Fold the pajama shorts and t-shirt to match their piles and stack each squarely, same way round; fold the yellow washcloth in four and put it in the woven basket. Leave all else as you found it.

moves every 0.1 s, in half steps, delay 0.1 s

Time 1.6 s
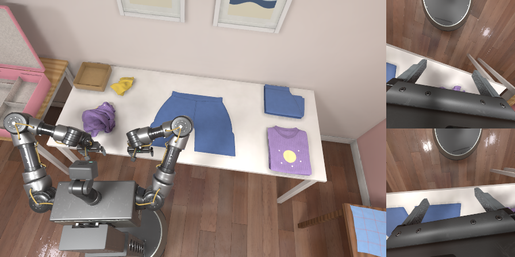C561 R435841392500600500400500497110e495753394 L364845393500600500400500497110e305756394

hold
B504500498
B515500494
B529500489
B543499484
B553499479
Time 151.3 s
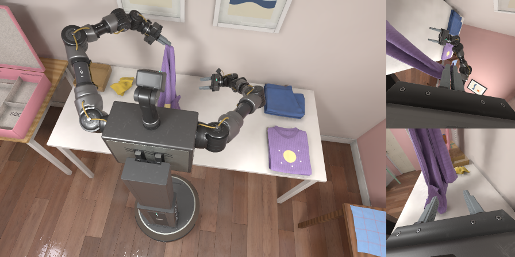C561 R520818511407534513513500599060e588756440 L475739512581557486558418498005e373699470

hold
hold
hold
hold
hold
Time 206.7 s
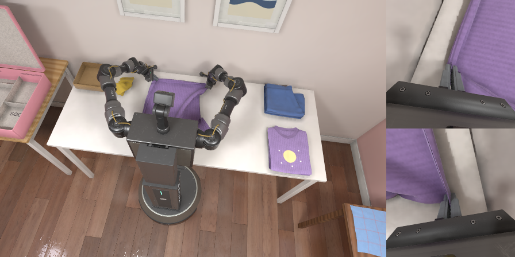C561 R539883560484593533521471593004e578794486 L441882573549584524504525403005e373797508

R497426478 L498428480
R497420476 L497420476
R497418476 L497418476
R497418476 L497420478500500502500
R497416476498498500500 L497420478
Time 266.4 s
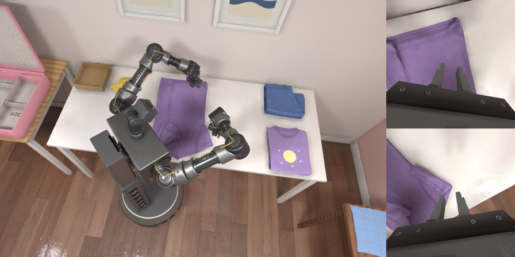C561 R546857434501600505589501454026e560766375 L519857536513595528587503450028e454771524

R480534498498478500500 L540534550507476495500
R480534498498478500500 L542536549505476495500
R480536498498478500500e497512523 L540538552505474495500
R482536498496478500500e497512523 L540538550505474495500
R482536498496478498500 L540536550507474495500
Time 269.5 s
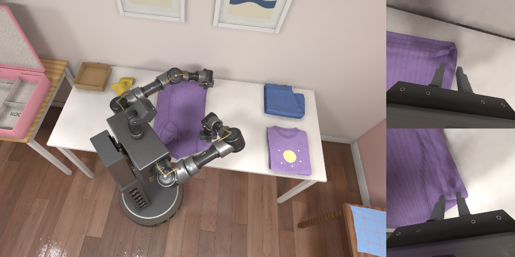C561 R536882435500600500600500506026e560780389 L537882556505591540599500488028e478801510

R498512502500498500500 L500510500
R500512500 L500512500
R500512500 L500510500
R500510500 L500510498
R500506500
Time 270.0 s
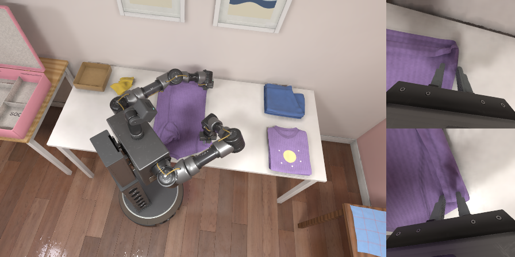C561 R536885435500600500600500508026e561782390 L537885556505592540599500488028e478803510

hold
hold
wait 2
R500502500 L500502500
L500504500
hold
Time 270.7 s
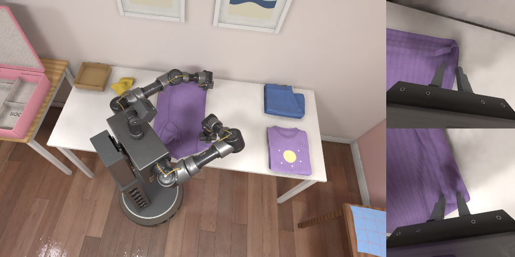C561 R536886435500600500600500508026e561783390 L537886556505592540599500488028e478804510

hold
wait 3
R500500500500500500490 L500502500500500500490
R500500500500500500490 L500502500500500500490
R500500500500500500490 L500502500500500500490
R500500500500500500492 L500502500500500500490
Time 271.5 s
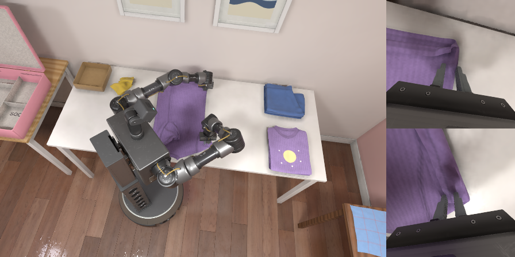C561 R536886435500600500600500508016e561783390 L536886556505591540599500488019e478804509

R500502500500500500492 L500502500500500500491
R500502500500500500492 L500502500500500500491
R500500500500500500495 L500502500500500498495
L500502500500500498495
L500502502
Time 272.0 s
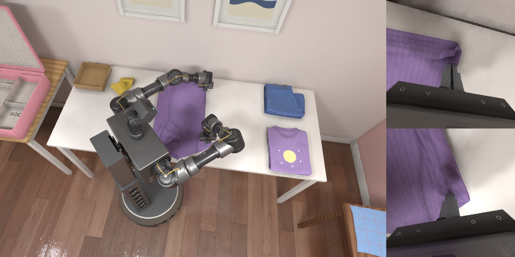C561 R536886435500600501600500508000e561783390 L536886556505591540599500488003e478803510

hold
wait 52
R500502500
hold
hold
hold
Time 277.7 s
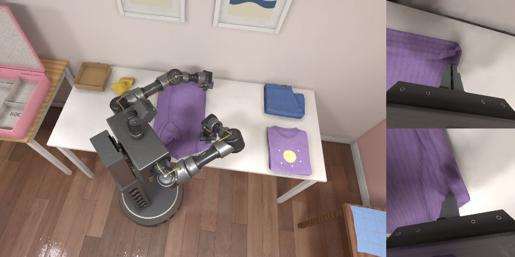C561 R536886435500600501600500508000e561783390 L537886556505591540599500488003e478804510

R502492502498498500500
R504486502
hold
hold
hold
R500500500500500500528
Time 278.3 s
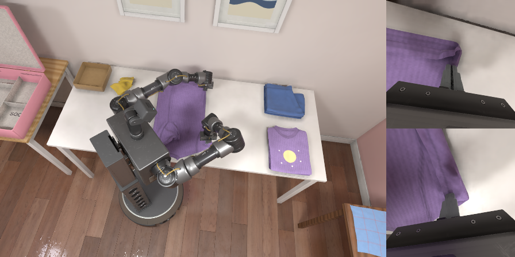C561 R536885435500600500600500509000e560782390 L537886556505591540599500488003e478804510

hold
hold
R498500500500502500500
hold
hold
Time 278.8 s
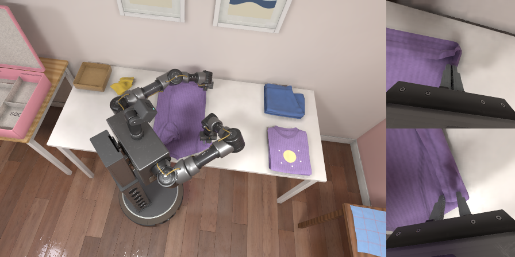C561 R536884435500600500600500508028e560782390 L537886556505591540599500488003e478804510

hold
R500504502
R502508502
R502512502502498500500
R500512500
hold
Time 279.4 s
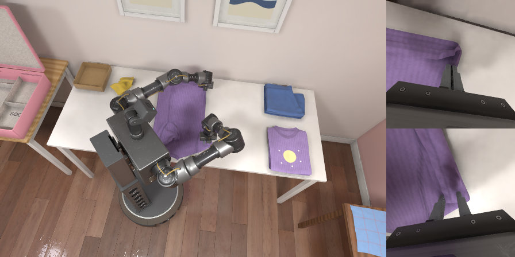C561 R536886435500600500600500509028e561783390 L537886556505591540599500488003e478804510

hold
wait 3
R500502500500500500490
R500502500500500500490
R500502500500500500490
R500502500500500500491
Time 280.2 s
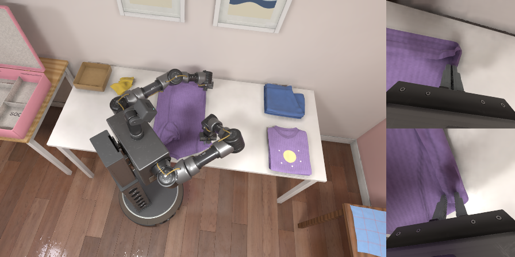C561 R536887435500600501600500509018e561783390 L537886556505591540599500488003e478804510

R502502500500500500491
R502502500500500500495
R502502500500500500495
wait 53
R498492502498502500500 L500496500
R494480503498504500500 L498488500
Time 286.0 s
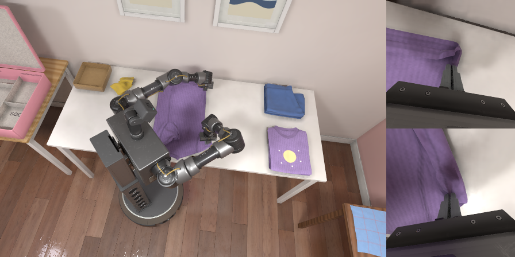C561 R536887435500600501600500509003e561783390 L537886556505591540599500488003e478803510

R491466505498506500500 L494476503500500502500
R484458504500506500500e486464502 L492468503
R477456507500508500500 L488466501
R471462507500512500500 L480470502
R465466512498514500500 L474472505
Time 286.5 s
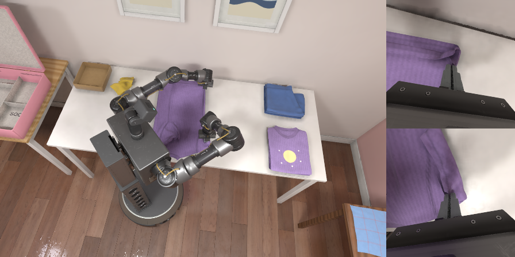C561 R533879436500600500600500504003e558777390 L535881556505591540599501487003e476799512

R461470513498514500500 L472476503
R459470513500514500500 L470474504e469464526
R459472511500514500500 L470476504
R457478511500514500500 L472480503
R453484510500514500500 L472490503
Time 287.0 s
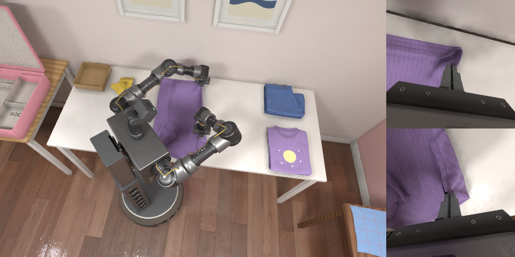C561 R524871439500600500600500492003e554772395 L528874557505591540599500488003e469791519

R451490512500514500500 L474494505
R451490512500516500500 L474496505
R451490510500516500500 L474494503
R451490510500516500500 L472494503
R451496510500514500500 L472496503
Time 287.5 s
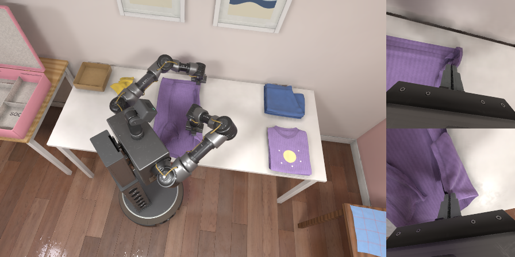C561 R512868442500600499598500479003e548770401 L522872558505591540599500488003e462788524

R451500510500514500500 L474500503
R451504510500512500500 L474504505
R451506508500512500500 L474506505
R449508508500512500500 L474506503
R451508508500512500500 L476506503
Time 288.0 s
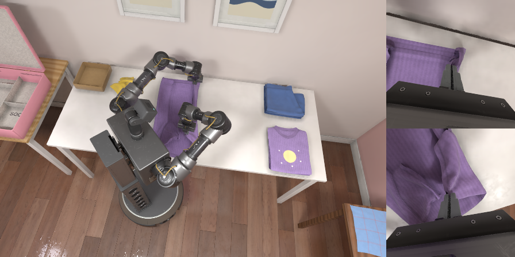C561 R500868444500600499595499468003e541771409 L515873559505591540599500488003e456786528

R459506507500510502500e473502525 L478504505
R470504506500508502500 L484504502
R486502502
hold
R500500500
